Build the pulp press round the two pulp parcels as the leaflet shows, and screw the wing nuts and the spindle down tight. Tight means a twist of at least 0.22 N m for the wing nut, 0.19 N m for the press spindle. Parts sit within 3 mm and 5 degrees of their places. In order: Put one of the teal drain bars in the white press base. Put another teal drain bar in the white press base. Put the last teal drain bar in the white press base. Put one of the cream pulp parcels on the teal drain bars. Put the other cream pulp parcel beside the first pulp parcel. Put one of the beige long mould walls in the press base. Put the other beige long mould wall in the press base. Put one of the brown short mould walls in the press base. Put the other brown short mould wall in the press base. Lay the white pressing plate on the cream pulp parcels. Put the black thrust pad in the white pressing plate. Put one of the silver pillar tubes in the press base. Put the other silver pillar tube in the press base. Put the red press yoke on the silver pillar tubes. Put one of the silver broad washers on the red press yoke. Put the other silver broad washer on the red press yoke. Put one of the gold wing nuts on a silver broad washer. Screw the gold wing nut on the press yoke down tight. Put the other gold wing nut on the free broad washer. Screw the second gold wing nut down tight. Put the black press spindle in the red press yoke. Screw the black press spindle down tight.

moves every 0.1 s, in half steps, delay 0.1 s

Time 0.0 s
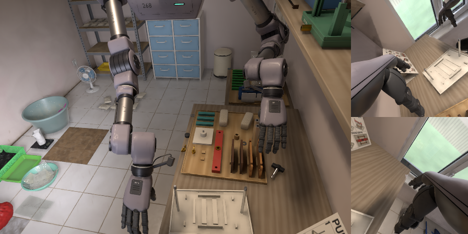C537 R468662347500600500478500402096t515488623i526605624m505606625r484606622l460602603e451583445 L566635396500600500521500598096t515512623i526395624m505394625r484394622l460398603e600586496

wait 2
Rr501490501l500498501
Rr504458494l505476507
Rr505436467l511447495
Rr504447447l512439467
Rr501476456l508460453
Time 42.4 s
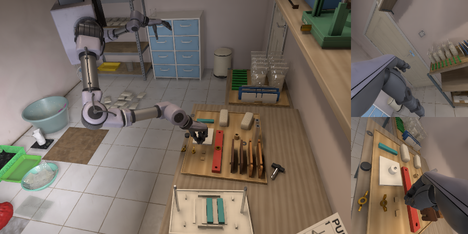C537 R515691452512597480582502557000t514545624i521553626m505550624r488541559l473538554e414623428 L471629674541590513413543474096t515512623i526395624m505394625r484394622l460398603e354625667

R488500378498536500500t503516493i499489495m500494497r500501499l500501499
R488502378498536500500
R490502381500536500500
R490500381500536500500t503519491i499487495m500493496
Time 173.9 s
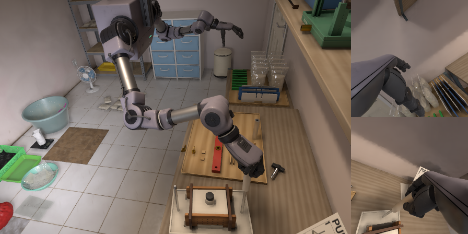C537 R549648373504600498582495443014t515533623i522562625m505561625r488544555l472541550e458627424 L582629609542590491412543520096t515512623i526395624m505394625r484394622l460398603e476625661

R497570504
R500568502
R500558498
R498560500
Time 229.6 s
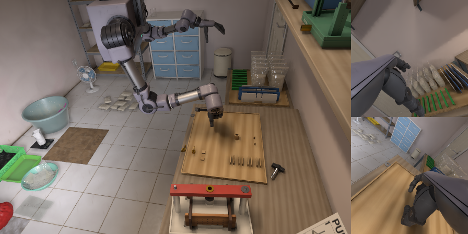C537 R537701501500600499521501598022t516521609i523572610m505544574r489540566l473537560e457655491 L558629634543590498410543504096t515512623i526395624m505394625r484394622l460398603e445625667

B488518500
B480531500
B473541500
B468548499
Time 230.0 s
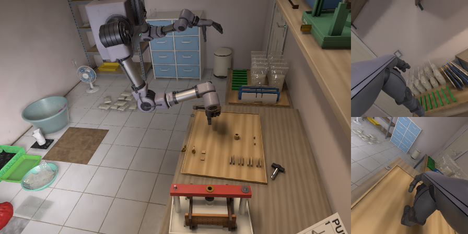C537 R534700507500600499522501598022t516521609i523572610m505544574r489540566l473537560e453655497 L554629641543590498410543504096t515512623i526395624m505394625r484394622l460398603e441625674

B467549499
B469546499
B475539500
B481529500
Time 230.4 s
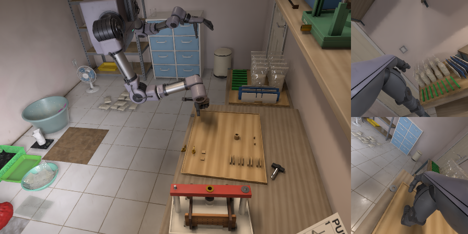C537 R520701528500600500522500598022t516521609i523572610m505544574r489540566l473537560e440655518 L541629662542591498410542505096t515512623i526395624m505394625r484394622l460398603e429625694

B490515500
hold
hold
R503498496
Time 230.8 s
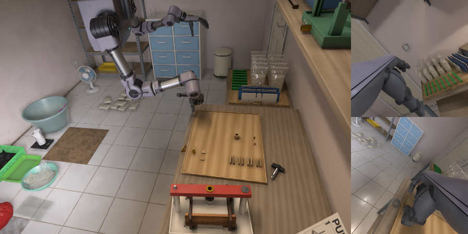C537 R515701537500600499522501598022t516521609i523572610m505544574r489540566l473537560e435655527 L536629670542591498410543505096t515512623i526395624m505394625r484394622l460398603e423625703

hold
hold
hold
hold
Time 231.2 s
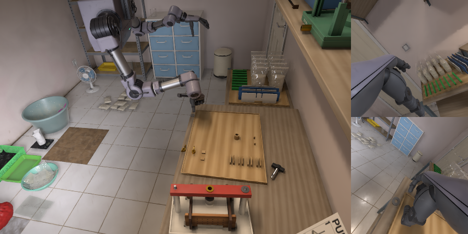C537 R516700536500600500522501598022t516521609i523572610m505544574r489540566l473537560e436655526 L537629669543590498410543504096t515512623i526395624m505394625r484394622l460398603e424625702

R493522505
R488544510
R484558511
R488558510
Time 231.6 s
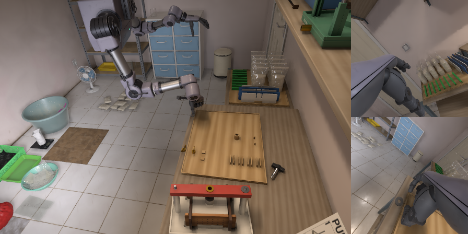C537 R514706537500600500522500598022t516521609i523572610m505544574r489540566l473537560e434655527 L537629670543590498410543504096t515512623i526395624m505394625r484394622l460398603e424625702

R493550505
R496538501
R498522500
hold
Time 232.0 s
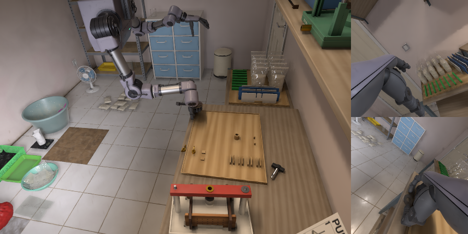C537 R513716538500600500522500598021t516521609i523571610m505544574r489540566l473537560e433655528 L537629670543590498410543504096t515512623i526395624m505394625r484394622l460398603e424625702

Ri500501500
Rt500502500i500499500
Rt500505500i500495500
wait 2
Ri500496500
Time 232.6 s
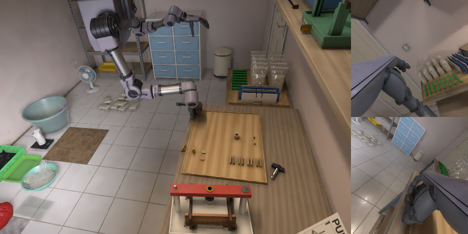C537 R513716538500600500522500598015t516525608i523567609m505544574r489540566l473537560e433655528 L537629669543590498410543504096t515512623i526395624m505394625r484394622l460398603e424625702

Ri500496501
R500502500t500502500i500496501
Rt500503500i500496500
Rt499500500i500499500
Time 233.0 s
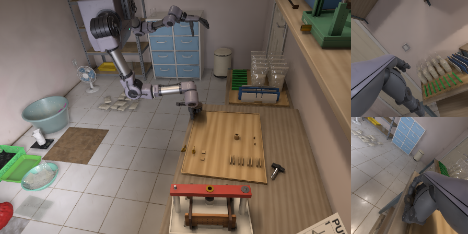C537 R513716538500600500522500598013t516526608i522564609m505544574r489540566l473537560e433655528 L537629670543590498410543504096t515512623i526395624m505394625r484394622l460398603e424625702

Rt500503499i500497499m500500498r500500498l500500498
Ri500497498m500500497r500500497
Rt501505499i500496499m500500497l500500497
Rm500500497r500500497
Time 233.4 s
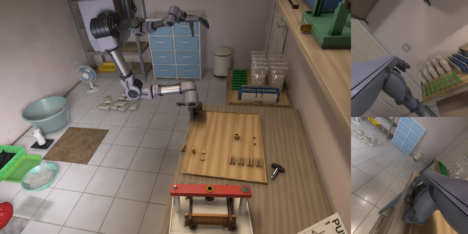C537 R513716538500600500522500598012t516526608i522564609m505544572r489540563l473537558e433655528 L537629670543590498410543504096t515512623i526395624m505394625r484394622l460398603e424625703

Rm500500497r500500497l500500498
Rt500504499m500500497l500500498
R500500498m500500497r500500497l500500498
R500498498
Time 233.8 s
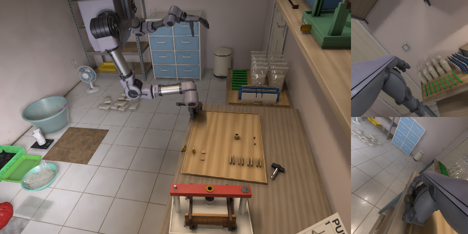C537 R513716538500600500522500598012t516526608i522564609m505544568r489540560l473538555e433655528 L537629670543590498410543504096t515512623i526395624m505394625r484394622l460398603e424625703

R500494500i500495498m500500497r500501498l500501498
R500488500
R500482500
R500482500
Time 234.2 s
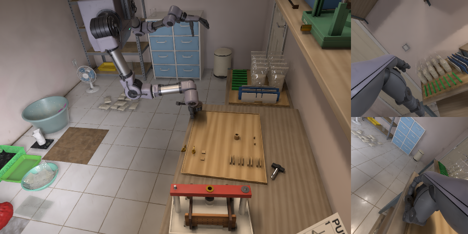C537 R513714538500600500522500598012t515526608i522563610m505544565r488541558l473538553e433655528 L537629670543590498410543504096t515512623i526395624m505394625r484394622l460398603e424625703

R500490500t501504499r500501499l500501499
hold
hold
R501478496
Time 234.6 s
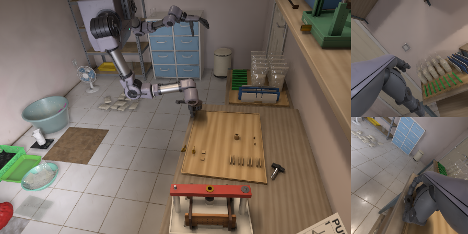C537 R513713538500600500522501598012t515526609i522563610m505544565r488542557l472539552e433655528 L537629670543590498410543504096t515512623i526395624m505394625r484394622l460398603e424625703

R502460486500506500500
R510458453500524500500
R516466419500542500500
R519470398502554500500
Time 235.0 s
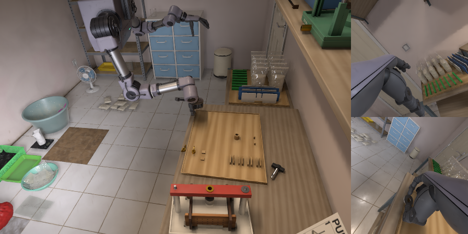C537 R514706532500600499533501594012t515526609i522563610m505544565r488542557l472539552e431656524 L537629670543590498410543504096t515512623i526395624m505394625r484394622l460398603e424625703

R521470388502560500500
R523470386500560498500
R523470388500558498500
R521470386500560500500
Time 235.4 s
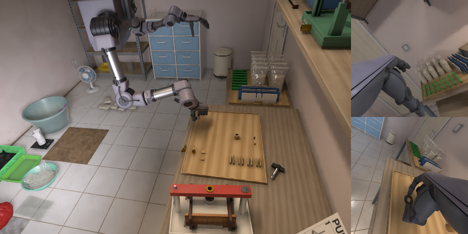C537 R519699508500600500570500572012t515526609i522563610m505544565r488542557l472539552e426654505 L537629670543590498410543504096t515512623i526395624m505394625r484394622l460398603e424625703

R521472386498560500500
R523472388498560498500
R523472386498560498500
R519470386498560500500
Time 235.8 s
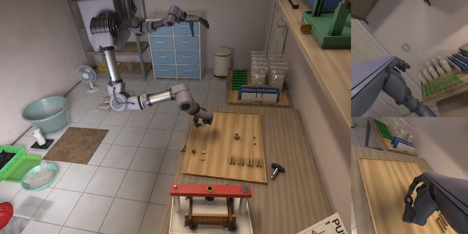C537 R525693484500600501594500535012t515526609i522563610m505544565r488542557l472539552e423649489 L537629670543590498410543504096t515512623i526395624m505394625r484394622l460398603e424625703

R513470387498560500500
R503468385498562500500
R493466383498562500500
R482464389498560500500
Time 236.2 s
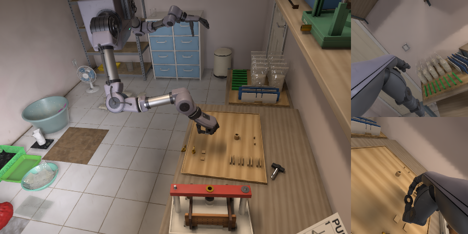C537 R527686460500600501600500491012t515526609i522563610m505544565r488542557l472539552e423643478 L537629669543590498410543504096t515512623i526395624m505394625r484394622l460398603e424625703

R472462390498562500500
R462460392498560500500
R455460397500556500500
R452460401500556500500
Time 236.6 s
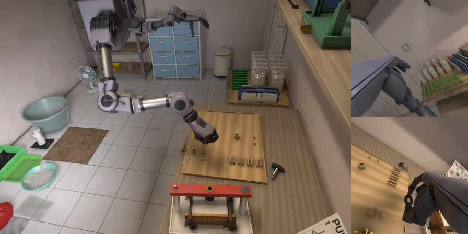C537 R521677436500600500586500450012t515526609i522563610m505544565r488542557l472539552e420634466 L537629669543590498410543504096t515512623i526395624m505394625r484394622l460398603e424625703

R450460400498556502500
R450462400498554502500
R446466400500554500500
R442472401500556500500
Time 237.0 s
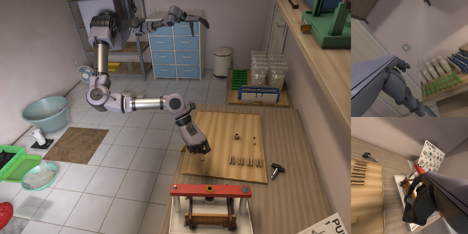C537 R511669415500600500559500419012t515526609i522563610m505544565r488542557l472539552e415621454 L537629670543590498410543504096t515512623i526395624m505394625r484394622l460398603e424625703

R435480404500556502500
R431490405500554502500t502505498
R429496407498552500500
R427504415498548500500
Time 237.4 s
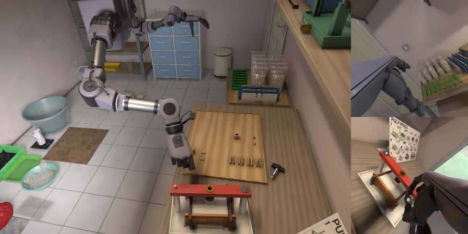C537 R497665394500600500523500403012t516526609i522563610m505544565r488542557l472539552e413609447 L537629669543590498410543504096t515512623i526395624m505394625r484394622l460398603e424625703

R433510426500542502500
R450508447500530502500
R471506469500520500500
R483504483498510500500
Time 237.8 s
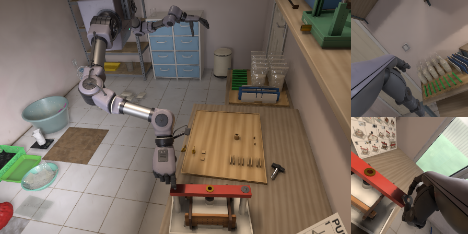C537 R485667380500600500496500400012t516526609i522563610m505544565r488542557l472539552e414607446 L537629670543590498410543504096t515512623i526395624m505394625r484394622l460398603e424625703

R493502493
R496500497500502502500
R498500498
hold
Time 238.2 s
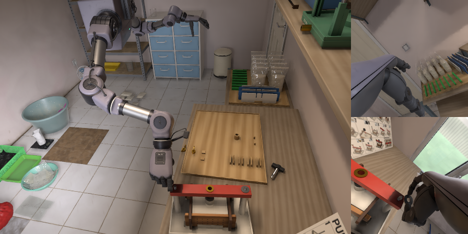C537 R484667378500600500492500400012t516526609i522563610m505544565r488542557l472539552e415607446 L537629670543590498410543504096t515512623i526395624m505394625r484394622l460398603e424625703

hold
hold
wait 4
R507502493500502502500
R517506493503500507500
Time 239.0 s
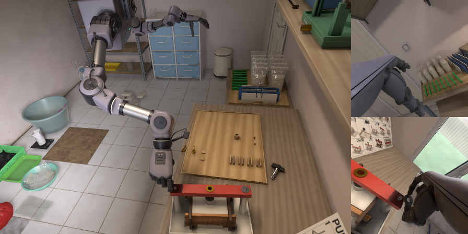C537 R483667378499600500492500400012t516526609i522563610m505544565r488542557l472539552e415607446 L537629669543590498410543504096t515512623i526395624m505394625r484394622l460398603e424625703

R523510496505500507500
R521510497503500507500
R510510500
R504510501
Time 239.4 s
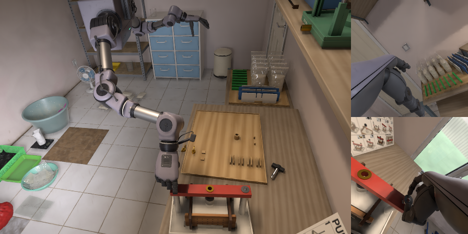C537 R488669377495600503491502400012t516526609i522563610m505544565r488542557l472539552e425616451 L537629670543590498410543504096t515512623i526395624m505394625r484394622l460398603e424625702

R500512500
R500512500
R500510500
hold
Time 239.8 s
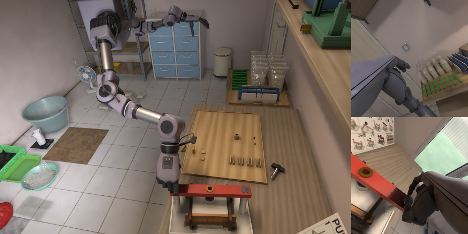C537 R488671377495600502491502400012t516526609i522563610m505544565r488542557l472539552e427617453 L537629670543590498410543504096t515512623i526395624m505394625r484394622l460398603e424625702

hold
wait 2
R500506500
R500514500t500503499i500497499
Rt500501500i500499500
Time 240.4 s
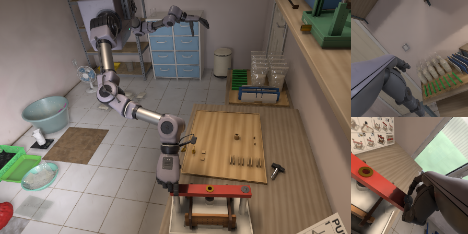C537 R488672377495600502491502400012t516526609i522563610m505544565r488542557l472539552e428618453 L537629669543590498410543504096t515512623i526395624m505394625r484394622l460398603e424625703

R500504500t500499500i500501500
hold
Rt500498500i500502500
Rt500497500i501505500m500500503r500499503l500499502
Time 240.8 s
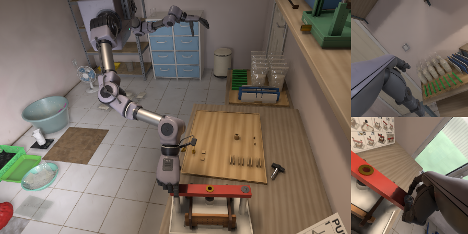C537 R488674377495600502491502400013t516526609i522564610m505544565r488542557l472539552e428619454 L537629669543590498410543504096t515512623i526395624m505394625r484394622l460398603e424625703

Rt500494500i501507500m500500506r500499505l500499504
Rt500497500m500500506r500499505l500498505
Rm500500506r500499505l500499505
Rr500499504
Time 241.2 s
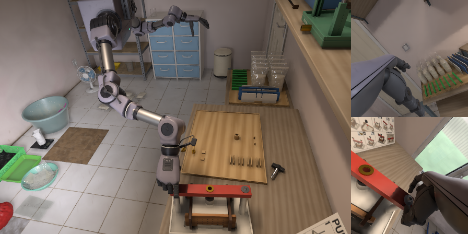C537 R488674377495600502491502400021t516521609i523570610m505544570r489541561l473538556e428619454 L537629670543590498410543504096t515512623i526395624m505394625r484394622l460398603e424625703

Rm500500503r500499503l500500502
Rr500500502
hold
Rt499500500
hold
R500496500
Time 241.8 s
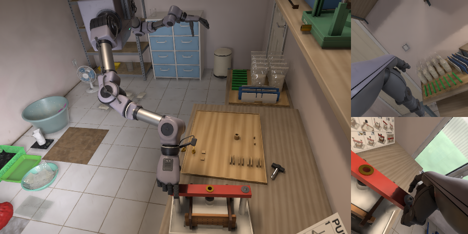C537 R488674377495600502491502400021t516521609i523571610m505544574r489540566l473537559e428619454 L537629670543590498410543504096t515512623i526395624m505394625r484394622l460398603e424625703

R500478500
R499458504
R501448520500494500500
R502458549500486500500
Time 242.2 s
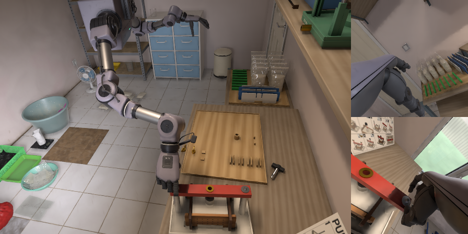C537 R488669377495600502491502400021t515521609i523571610m505544574r489540566l473537559e426616452 L537629670543590498410543504096t515512623i526395624m505394625r484394622l460398603e424625703

R504492582500478498500
R506528607502474498500
R504548618504470499500
R504550618503470496500
